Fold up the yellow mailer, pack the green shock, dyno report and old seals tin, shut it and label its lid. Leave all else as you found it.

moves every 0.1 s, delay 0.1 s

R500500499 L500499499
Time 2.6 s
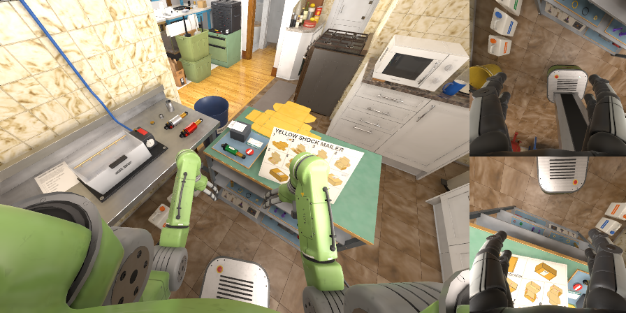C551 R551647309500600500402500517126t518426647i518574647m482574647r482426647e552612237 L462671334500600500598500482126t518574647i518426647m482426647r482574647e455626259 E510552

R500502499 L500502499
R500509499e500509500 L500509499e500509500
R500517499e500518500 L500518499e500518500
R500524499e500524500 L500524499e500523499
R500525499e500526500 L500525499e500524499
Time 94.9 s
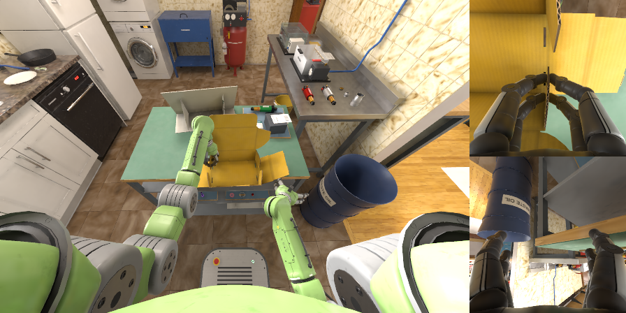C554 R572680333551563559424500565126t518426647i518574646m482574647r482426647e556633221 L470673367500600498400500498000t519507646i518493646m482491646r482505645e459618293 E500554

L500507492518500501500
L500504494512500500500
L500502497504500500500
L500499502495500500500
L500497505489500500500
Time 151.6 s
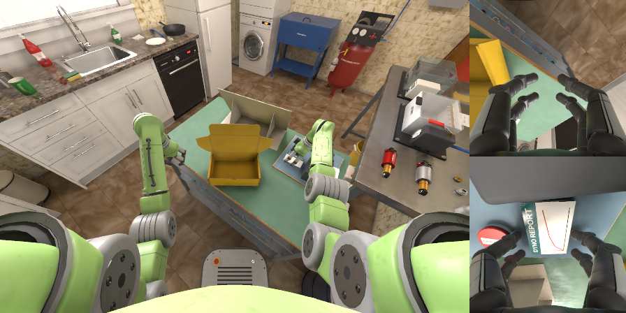C554 R583678379480597513443500418077t518451647i518544646m482549647r482452647e570609298 L435646354500599517400499502030t518523646i518477647m482477646r482523647e448614273 E500554

Ri500510500
Ri500511500 L501499499
Ri500512500 Le500502502
hold
Ri500513500
Ri500514500
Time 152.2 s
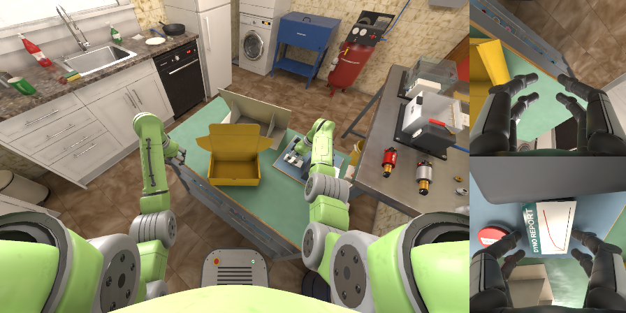C554 R583677380480597513443500418078t518452647i518545646m482549647r482451647e570609298 L435646354500599517400499502030t518523646i518477647m482477646r482523647e447614273 E500554

Rt500505500i500497501m500495500r500505500
Ri500495500
Rm500495500r500505500
Rt500504500i500495500m500495500r500505500
Ri500495501m500495500r500505500 L500499500
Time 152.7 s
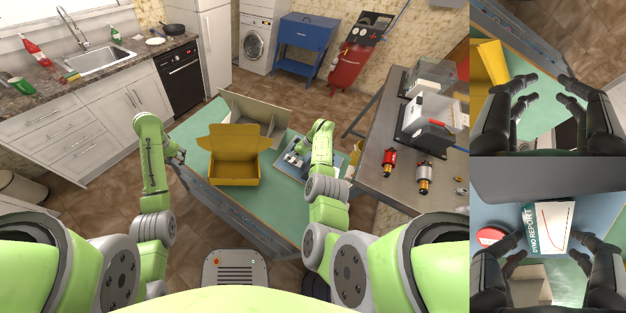C554 R583677379481597513443500418074t518453647i518543646m482544646r482456647e570609298 L435645354500598517400499502030t518523646i518477647m482477646r482523647e448614273 E500554

Rt500505500i500494501m500495500r500505500
Rt500505500m500495500r500505500
Rt500505500m500495500r500505500
Rt500505500m500495500r500505500
Rt500505500m500495500r500505500
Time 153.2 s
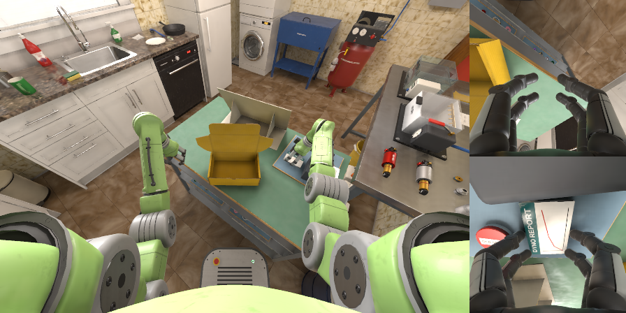C554 R583677379481597513443500418070t518457647i518543646m482537647r482463647e570609299 L435645354500598517400499502030t518523646i518477647m482477646r482523647e448614274 E500554

Rt500505500i500499500m500495500r500505500
Rt500505500m500495500r500501500
Rt500505500i500499500m500495500
Rt500505500i500499501m500495500r500499500
R499505497500500501500m500495500
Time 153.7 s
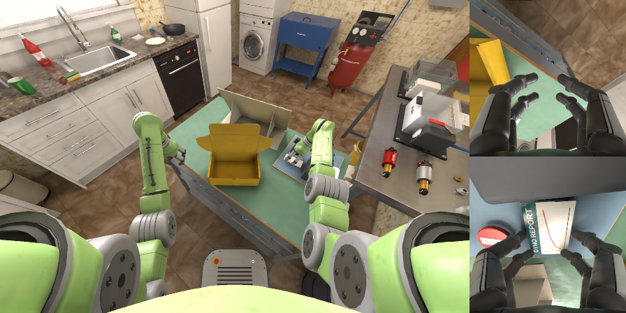C554 R583677380481597514443500418069t518460647i518544646m482529647r482467647e570609298 L435645354500599517400499502030t518523646i518477647m482477646r482523647e447614273 E500554

Rt500501500i500499501m500495500
Rm500495500
Rm500495500
Rm500495500
Rm500495500
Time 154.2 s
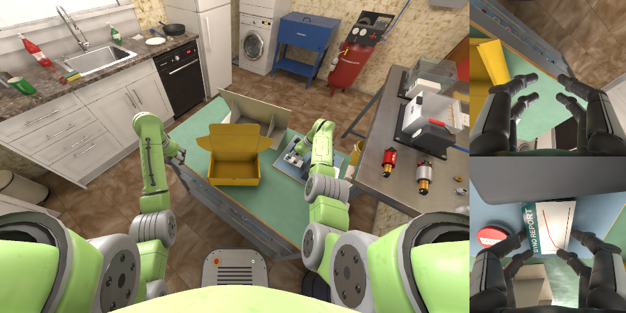C554 R583677380480597514443500418068t518460647i518544646m482522647r482466647e570609298 L435645354500598517400499502030t518523646i518477647m482477646r482523647e448614274 E500554

Rm500495500
Rm500495500
Rm500495500
Rm500495500
Rm500495500
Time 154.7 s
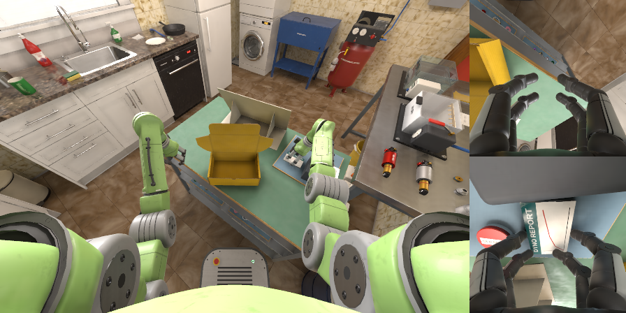C554 R583677380480597514443500418068t518460647i518544646m482515647r482466647e570609298 L435645354500599517400499502030t518523646i518477647m482477646r482523647e447614274 E500554

Rm500495500
Rm500495500
Rm500495500
Rm500495500
Rt500504499i500495500m500496498r500505499
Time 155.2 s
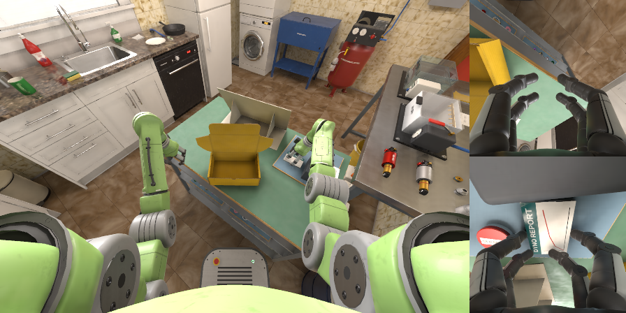C554 R583677380480597514443500418068t518460647i518544646m482507647r482466647e570609298 L435645354500599517400499502030t518523646i518477647m482477646r482523647e447614274 E500554

Rt500509499i500487500m500492496r500512498
Rt500513498i500481498m500487492r500517496
Ri500481498r500514496
Rt500514498i500479497m500491496r500510497
Ri500479498
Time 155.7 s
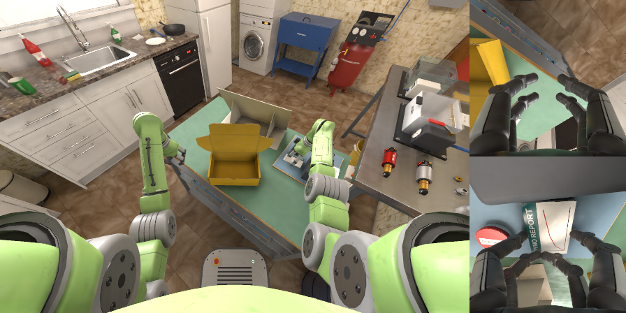C554 R583677379480597513443500418065t518462646i518543646m482495640r482482643e570609299 L435645354500598517400499502030t518523646i518477647m482477646r482523647e448614274 E500554

Ri500479498m500496499r500505499
hold
R500504498
R500502498
R500500498
R500498498
R500495498
R500492498
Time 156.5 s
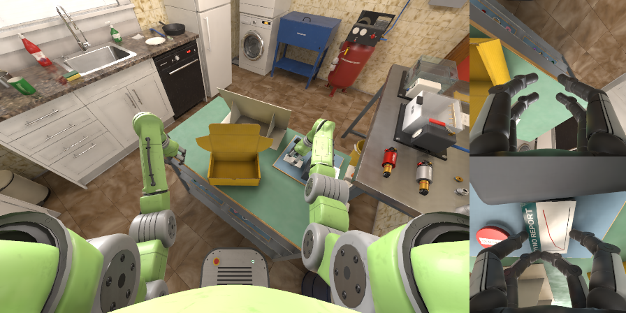C554 R583677379480597513443500418064t518462646i518542646m482494641r482482644e570609298 L435645354500599517400499502030t518523646i518477647m482477646r482523647e447614273 E500554

R499487498t500510499i500487499m500499500r500502500
R500478499i500490499m500498500r500503500
R500478499t500503500i500496500m500503502r500498501
R500488499t500501500i500497500m500504502r500496501
hold
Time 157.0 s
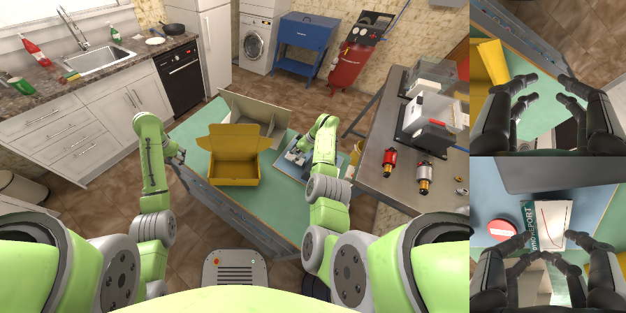C554 R583669379480597514443500418051t518468646i518534647m482495642r482481644e570607297 L435645354500599517400499502030t518523646i518477647m482477646r482523647e447614273 E500554

hold
hold
hold
R499479496
R497460492
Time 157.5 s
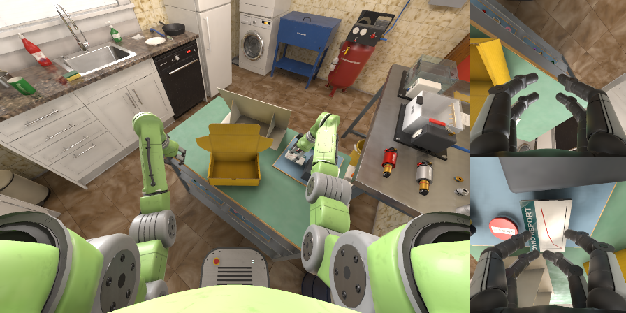C554 R583668378480597513443499418051t518467647i518534647m482498643r482478645e570607297 L435645354500599517400499502030t518523646i518477647m482477646r482523647e447614273 E500554

R494458483500504500500t500503499i500497499m500499500r500501500
R490470472499508500500t500504499i500495499m500498499r500503499
R487483461499512500500t500505499i500493498m500496498r500505499e486507465
R483492454499514500500t500506498i500491498m500495497r500505498e483512456
R477498455499515500500t500508498i500489498m500495497r500505498e481514455
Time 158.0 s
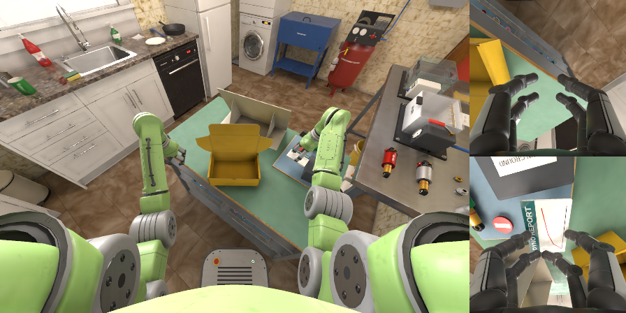C554 R580653368482597516434500425051t518467646i518534646m482496642r482480644e566607286 L435646354500599517400499502030t518523646i518477647m482477646r482523647e447614273 E500554

R471500461499515501500t500509498i500487497m500495497r500506498e481514460
R463500474499515501500e482511470
R456500487499515500500e484507480
R449500498499516500500e485506490
R445500504499516501500
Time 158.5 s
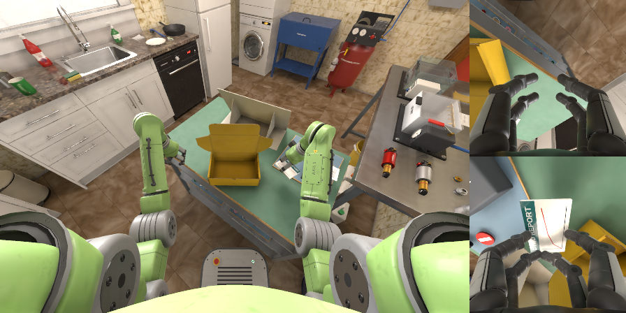C554 R560652353488597521414501448051t518467646i518534646m482495641r482482644e556613267 L435646354500599517400499502030t518523646i518477647m482477646r482523647e447614274 E500554

R444499506499515501500
R444499506500515501500
R445499506500515501500
R445499506500515501500
R444499506500515501500
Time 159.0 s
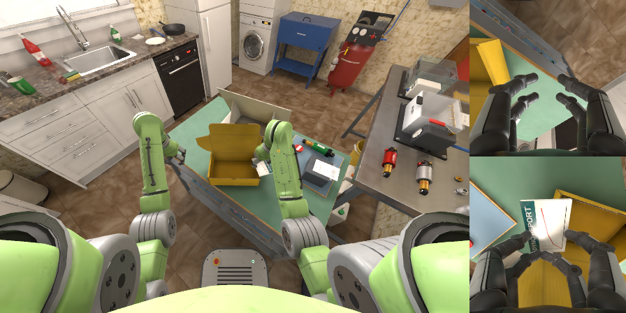C554 R531652356494597523403500475051t518467646i518534646m482495641r482482644e548616269 L435645354500599517400499502030t518523646i518477647m482477646r482523647e448614273 E500554

R444500506500515500500
R444499506500515500500
R449499506501514501500
R468499503501509501500
R489499500
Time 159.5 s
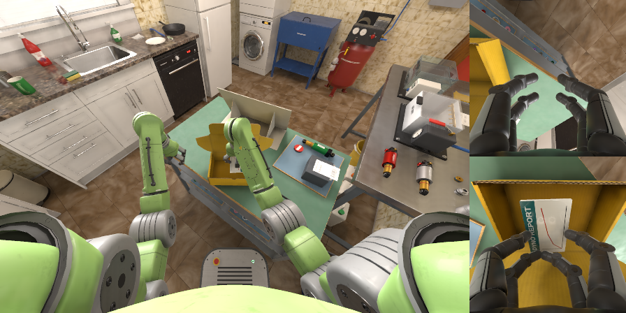C554 R503652360501597524400501501051t518467646i518534646m482495641r482482644e536615278 L435645354500599517400499502030t518523646i518477647m482477646r482523647e448614273 E500554

Rt500507499i500490498m500498499r500502500
Rt500503499i500496499m500502501r500497501
Rt500502499i500498499m500504502r500496501
Rt500502500
R501500500
